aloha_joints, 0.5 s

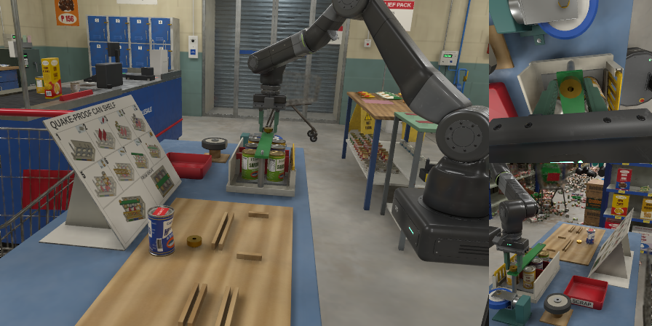R joints 36 53 58 0 68 56, 535 -426 139, 0 0 -100, -100 3 0, 39. Torso joints 503. Base. Camera 487 913 419, 9 -95 -29, -99 -11 4
[0.629, 0.928, 1.016, 0.002, 1.191, 0.970, 0.35, 0.503, 0.000, 0.000, 0.000]

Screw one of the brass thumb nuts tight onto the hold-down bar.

[0.628, 0.930, 1.014, -0.002, 1.192, -0.148, 0.35, 0.503, 0.000, 0.000, 0.000]
